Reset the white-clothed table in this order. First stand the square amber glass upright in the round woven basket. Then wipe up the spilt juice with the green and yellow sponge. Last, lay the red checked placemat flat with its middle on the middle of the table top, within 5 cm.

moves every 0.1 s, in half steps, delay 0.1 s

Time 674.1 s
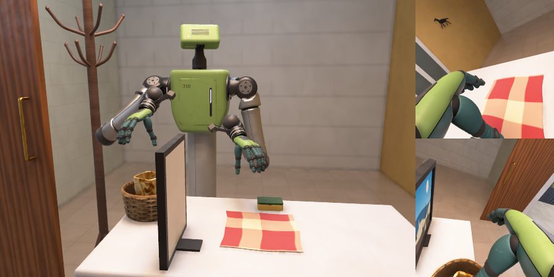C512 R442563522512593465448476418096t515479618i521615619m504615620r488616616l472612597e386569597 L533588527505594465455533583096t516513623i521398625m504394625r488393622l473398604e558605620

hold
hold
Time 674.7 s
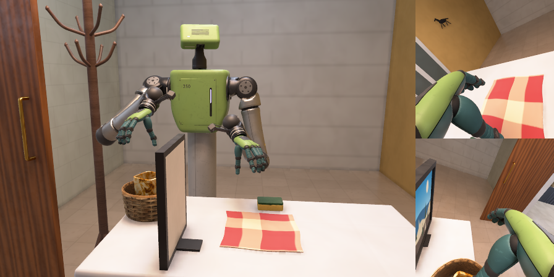C512 R442563522512593465448476418096t515479618i521615619m504615620r488616616l472612597e386569597 L533588527505594465455533583096t516513623i521398625m504394625r488393622l472398603e558605620

hold
hold
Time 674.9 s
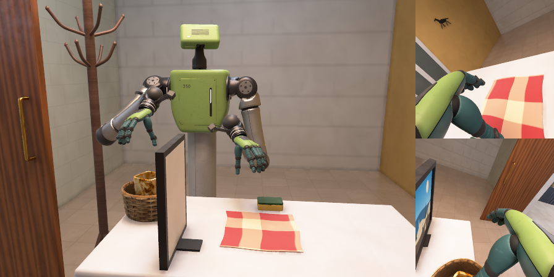C512 R442563522512593465448476418096t515479618i521615619m504615620r488616616l472612597e386569597 L533588527505594465455533583096t516513623i521398625m504394625r488393622l472398603e558605620

hold
hold
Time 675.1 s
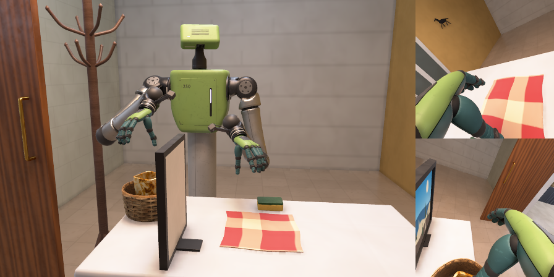C512 R442563522512593465448476418096t515479618i521615619m504615620r488616616l472612597e386569597 L533588527505594465455533583096t516513623i521398625m504394625r488393622l472397603e558605620

hold
hold
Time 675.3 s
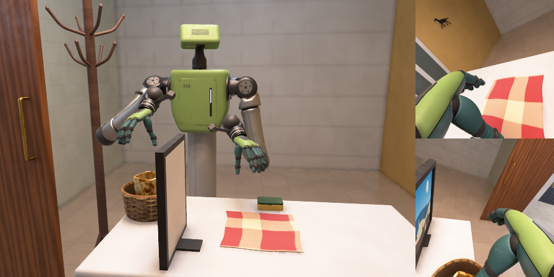C512 R442563522512593465448476418096t515479618i521615619m504615620r488616616l472612597e386569597 L533588527505594465455533583096t516513623i521398625m504394625r488393622l472397603e558605620

done
